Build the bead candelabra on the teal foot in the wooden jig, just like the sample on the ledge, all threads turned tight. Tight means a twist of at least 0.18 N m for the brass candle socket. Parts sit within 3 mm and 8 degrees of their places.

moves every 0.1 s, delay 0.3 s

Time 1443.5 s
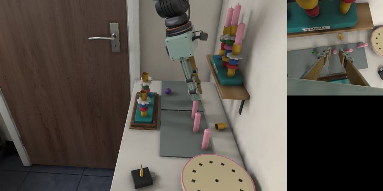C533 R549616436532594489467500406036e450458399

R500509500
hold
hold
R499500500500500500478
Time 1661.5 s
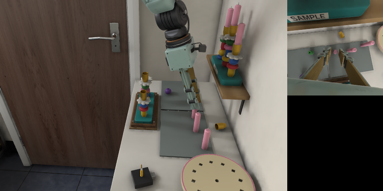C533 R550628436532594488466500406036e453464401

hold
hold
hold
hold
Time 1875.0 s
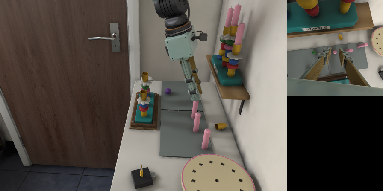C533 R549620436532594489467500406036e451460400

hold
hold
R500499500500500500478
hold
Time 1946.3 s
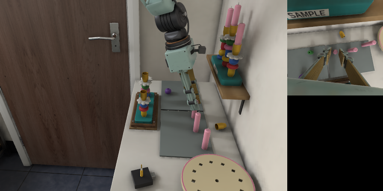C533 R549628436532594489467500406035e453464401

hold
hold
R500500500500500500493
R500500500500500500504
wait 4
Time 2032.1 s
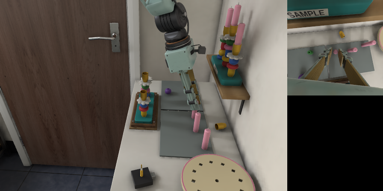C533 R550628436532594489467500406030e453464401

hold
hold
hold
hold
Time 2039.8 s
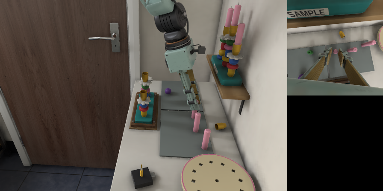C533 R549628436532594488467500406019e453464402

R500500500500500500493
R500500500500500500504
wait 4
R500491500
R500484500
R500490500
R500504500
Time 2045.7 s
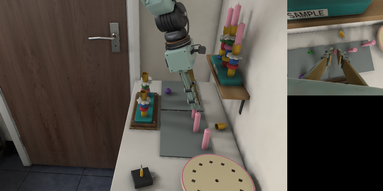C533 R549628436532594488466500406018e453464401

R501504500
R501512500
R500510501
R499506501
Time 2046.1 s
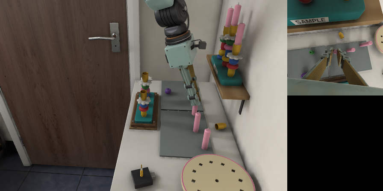C533 R550625436532594488466500406018e452462401

hold
hold
hold
R500501499500500500511
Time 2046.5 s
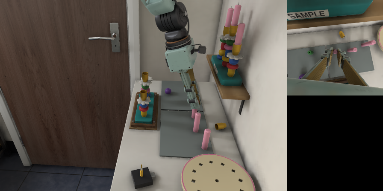C533 R549628436532594488466500406018e453464401

hold
R500500500
hold
hold
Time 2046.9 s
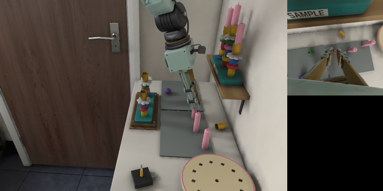C533 R549628436532594488466500406021e453464401

hold
hold
hold
hold
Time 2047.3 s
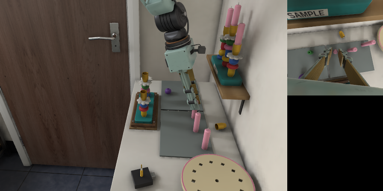C533 R549628436532594488466500406030e453464401

hold
hold
R500483500
R500468500500500500506
R500467500
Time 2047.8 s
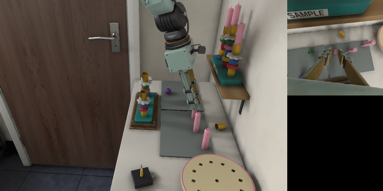C533 R549628436532594488466500406030e453464401

R501481500
R501493500
hold
hold
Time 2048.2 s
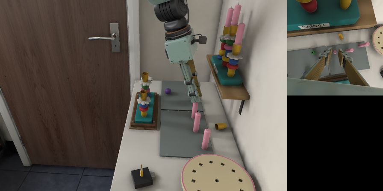C533 R549617436532594489466500406034e449457399

hold
hold
hold
R500516500
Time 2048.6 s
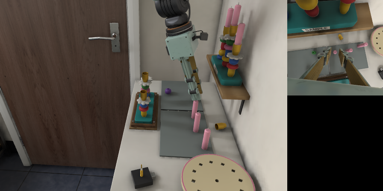C533 R550616436532594488466500406036e449457399

R500530499
R500533499
R499522499
R499510501
hold
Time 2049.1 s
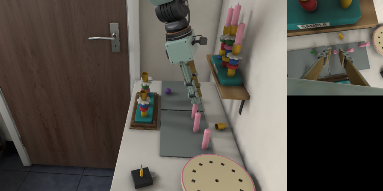C533 R550624436532594488466500406036e452462401

R500500500
R500499499500499500478
hold
hold
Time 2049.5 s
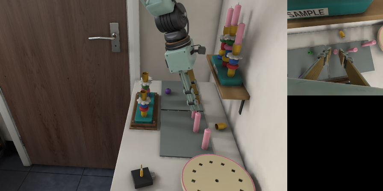C533 R549628436532594488466500406036e453464401

hold
hold
hold
R500500500500500500493
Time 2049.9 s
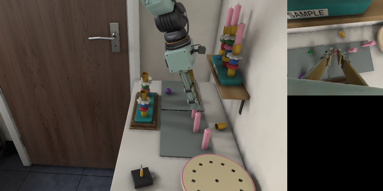C533 R549628436532594489467500406018e453464401

R500500500500500500504
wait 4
R500491500
R500484500
R500490500
R501504501
R501512501
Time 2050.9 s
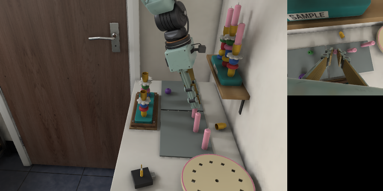C533 R549624436533594489467500406018e452461401

R500510500
R500506500
hold
hold
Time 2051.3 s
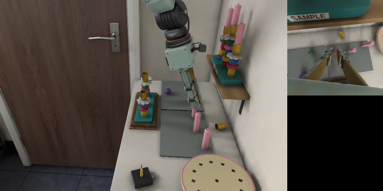C533 R550628436532594488467500406018e453464401

hold
R500501500500501500511
hold
R500500500500500500500
hold
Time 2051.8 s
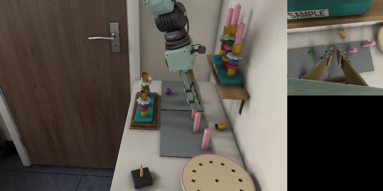C533 R550628436532594489467500406018e453464401

hold
hold
hold
R500483500
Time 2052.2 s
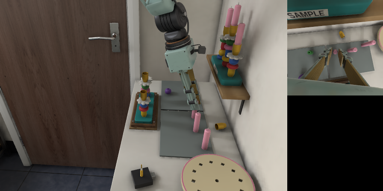C533 R550628436532594488467500406030e453464401

R500468500500500500506
R499467500
R500481501
R500493500
hold
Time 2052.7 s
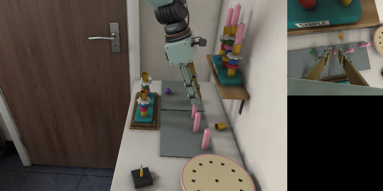C533 R549618436533594489467500406036e449457399

hold
hold
hold
hold
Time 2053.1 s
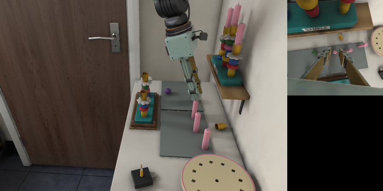C533 R549616436532594488466500406036e449456399

R500515500
R500530500
R501533500
R500522500
R500509500
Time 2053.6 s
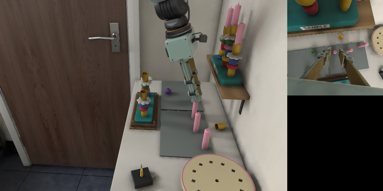C533 R549624436532594488466500406036e451460400

hold
hold
R500500500500500500478
hold
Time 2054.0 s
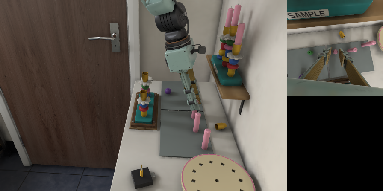C533 R550628436532594488466500406036e453464401

hold
hold
hold
hold
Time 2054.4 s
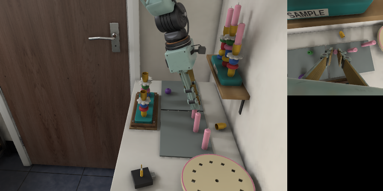C533 R550628436532594488466500406019e453464401

R500491500500500500493
R500484500500500500504
R499490500
R500504500
R501512500
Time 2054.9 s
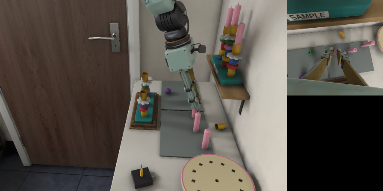C533 R550625436533594488467500406019e452462401

R501510500
R500506501
hold
hold
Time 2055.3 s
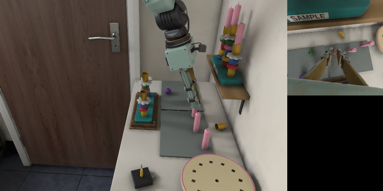C533 R550627436532594488466500406018e453464401

hold
R500501499500500500511
hold
hold
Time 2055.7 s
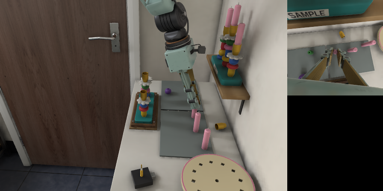C533 R550628436532594488466500406018e453464402

hold
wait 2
R500483500
R500467500500500500506
R499466500
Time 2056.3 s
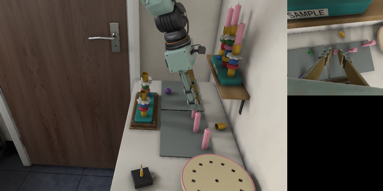C533 R550628436532594488466500406030e453464401

R500480500500500501500
R500493500
hold
hold
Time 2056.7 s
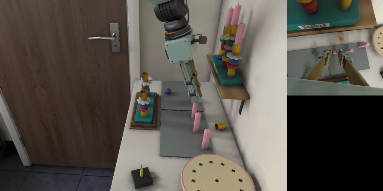C533 R549617436532594489467500406036e449457399

hold
hold
hold
R500516500
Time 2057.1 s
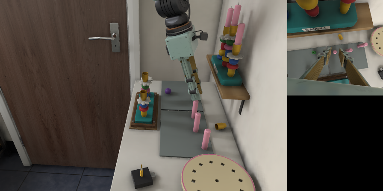C533 R549616436532594488467500406036e449457399

R500530500
R501533500
R500522500
R500510500
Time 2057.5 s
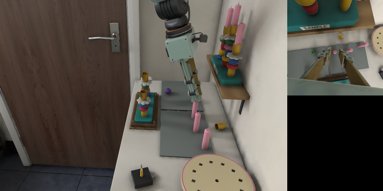C533 R550624436532594488467499406036e451460400

hold
hold
R500499500501500500478
hold
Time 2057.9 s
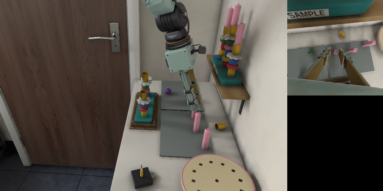C533 R550628436532594488467500406036e453464401

R500500500500500500500
hold
hold
hold
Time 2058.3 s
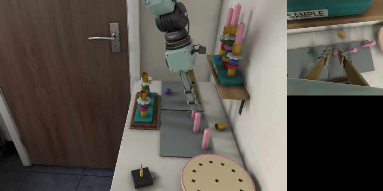C533 R550628436532594489467500406019e453464401

R499500499500500500493
R499500499500500500504
R500500500
hold
hold
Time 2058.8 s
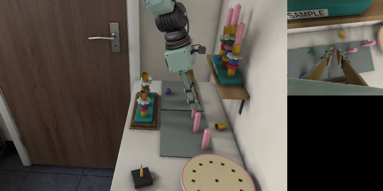C533 R549628436532594489467500406018e453464401

hold
hold
R500491500
R500484500
R500490500
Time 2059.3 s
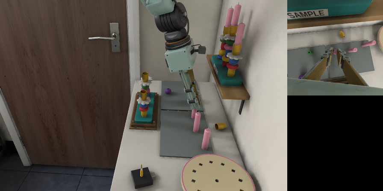C533 R550628436532594489467500406019e453464401

R501504500
R501512500
R500510500
hold
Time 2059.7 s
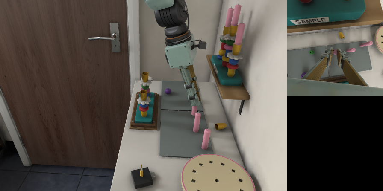C533 R550625436532594489467500406019e452462401

R500502500
hold
hold
R500501500500500500511
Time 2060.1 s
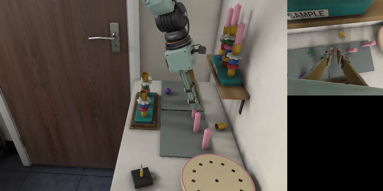C533 R550628436532594489467500406019e453464401

hold
hold
hold
hold
hold
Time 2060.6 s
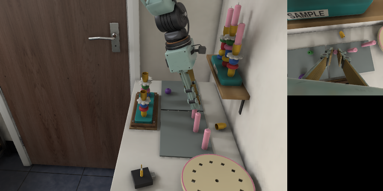C533 R550628436532594489467500406030e453464401

hold
hold
R500483500
R499467500500500500506
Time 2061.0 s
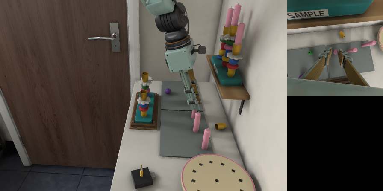C533 R550628436532594489467500406030e453464401

R499466500
R500481500
R500494500
hold
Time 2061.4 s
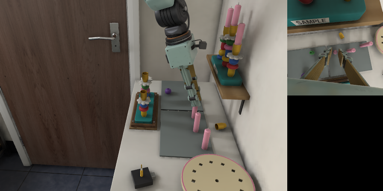C533 R549619436533594489467501406034e449457399

hold
hold
hold
hold
